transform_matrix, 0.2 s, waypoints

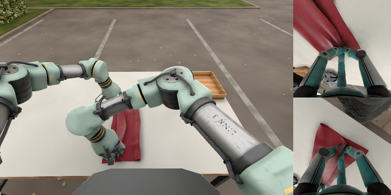R 340 117 847, 0 -29 -96, -1 96 -29, 0, tips 0 -7 148, 0 8 147, -8 1 149. L 599 143 846, 0 -30 -96, -1 96 -30, 0, tips 0 8 148, 4 -2 145, -5 -6 149. Base. Head 0 45. Camera 108 2 1397, 70 0 -71, 0 -100 0
right matrix: -1.000 -0.011 0.003 0.340 -0.011 0.956 -0.294 0.117 0.001 -0.294 -0.956 0.847; gripper: 0.000; thumb: 0.000 -0.007 0.148; index: 0.000 0.008 0.147; middle: -0.008 0.001 0.149
left matrix: -1.000 -0.007 0.003 0.599 -0.007 0.955 -0.296 0.143 -0.001 -0.296 -0.955 0.846; gripper: 0.000; thumb: 0.000 0.008 0.148; index: 0.004 -0.002 0.145; middle: -0.005 -0.006 0.149
base: 0.000 0.000 0.000
head: 0.002 0.784

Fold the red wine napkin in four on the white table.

right matrix: -1.000 -0.011 0.002 0.341 -0.011 0.967 -0.253 0.116 0.001 -0.253 -0.967 0.846; thumb: 0.000 0.000 0.143; index: -0.006 -0.002 0.140; middle: 0.005 -0.003 0.140
left matrix: -1.000 -0.015 0.004 0.599 -0.016 0.969 -0.246 0.143 0.000 -0.246 -0.969 0.846; gripper: 0.001; thumb: 0.000 -0.002 0.141; index: -0.005 0.003 0.138; middle: 0.007 0.004 0.138
head: 0.003 0.784
